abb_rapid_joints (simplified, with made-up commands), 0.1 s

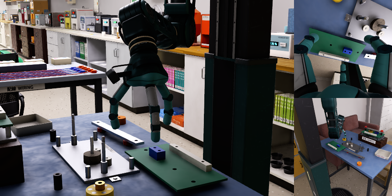R joints -40 2 105 25 -76 141, 326 271 952, 0 0 -100, -17 -99 0, 126, tips 0 -77 152, 60 34 153, -58 34 153. Torso joints 843. Base. Camera 681 1061 1202, -40 -89 -21, -91 41 -1
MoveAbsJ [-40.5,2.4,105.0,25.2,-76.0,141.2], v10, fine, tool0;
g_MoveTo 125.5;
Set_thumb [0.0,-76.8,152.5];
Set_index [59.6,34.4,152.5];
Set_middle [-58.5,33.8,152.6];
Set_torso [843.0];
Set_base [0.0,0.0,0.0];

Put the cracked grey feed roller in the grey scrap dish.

MoveAbsJ [-33.8,2.7,106.8,26.1,-78.8,140.3], v300, fine, tool0;
g_MoveTo 105.7;
Set_thumb [0.0,-66.4,152.5];
Set_index [49.6,28.4,152.5];
Set_middle [-48.6,27.8,152.6];
